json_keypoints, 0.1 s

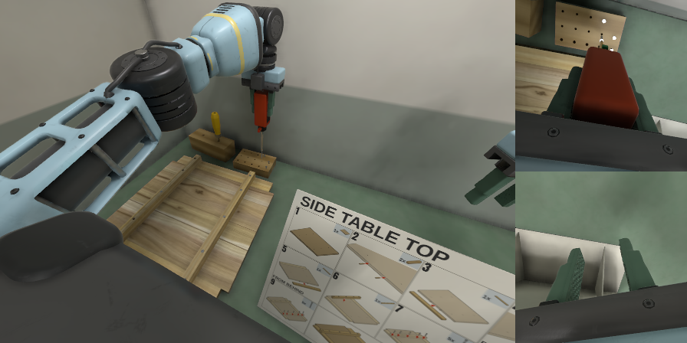R 540 -251 265, 1 0 -100, 34 -94 0, 40. L 687 254 252, -1 0 -100, 0 -100 0, 42. Base. Head 25 45. Camera 185 34 530, 64 30 -71, 42 -91 0
{"right": {"points": [538.5, -250.7, 385.1, 529.7, -222.2, 265.1, 550.1, -278.9, 265.2]}, "left": {"points": [688.7, 254.0, 372.4, 687.5, 222.8, 252.4, 687.5, 284.6, 252.3]}, "base": [0.0, 0.0, 0.000], "head": [0.438, 0.784]}

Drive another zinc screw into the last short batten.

{"right": {"points": [538.7, -250.3, 384.8, 529.8, -221.8, 264.7, 550.3, -278.5, 264.9]}, "left": {"points": [688.6, 254.0, 372.9, 687.5, 227.8, 253.0, 687.4, 279.6, 252.8]}, "base": [0.0, 0.1, 0.000], "head": [0.436, 0.785]}
